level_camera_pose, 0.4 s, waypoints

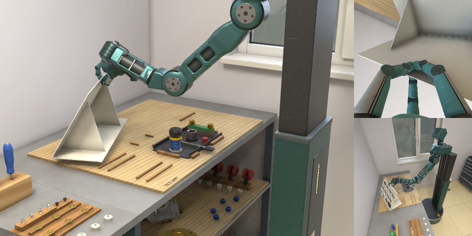R -287 552 2069, -46 66 60, -75 7 -66, 0, tips 0 -5 151, 6 3 151, -9 5 151. Base. Camera 1629, 0 33 95, 100 0 0
R428638767454566560425507434000t500500500i500500500m500500500 B500500500

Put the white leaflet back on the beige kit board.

R439641779472565570410507458033t500525482i468482470m532481472
